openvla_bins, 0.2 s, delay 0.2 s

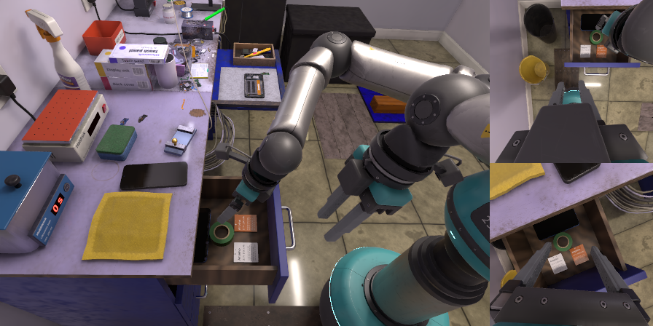R -29 93 621, -38 48 80, 46 -65 61, 80. L 133 95 428, -28 64 72, -11 -76 64, 28. Camera 663, 4 -64 -77

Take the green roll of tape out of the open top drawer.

123 136 131 131 111 117 255 124 150 159 127 116 142 30
